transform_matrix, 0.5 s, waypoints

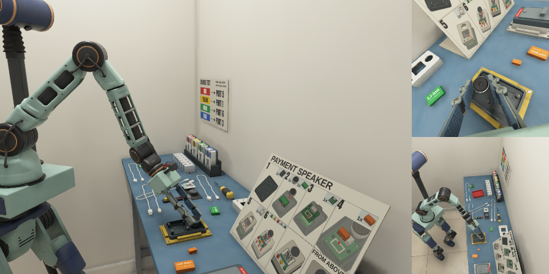R 575 169 873, 69 -7 -72, -11 -99 0, 38. Base. Camera 898 -672 1348, -30 93 -22, 95 31 0
matrix: 0.713 -0.109 0.693 0.575 -0.082 -0.994 -0.073 0.169 0.697 -0.005 -0.717 0.873; gripper: 0.038
base: 0.000 0.000 0.000

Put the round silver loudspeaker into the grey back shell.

matrix: 0.712 -0.109 0.693 0.575 -0.081 -0.994 -0.073 0.170 0.697 -0.005 -0.717 0.868; gripper: 0.000
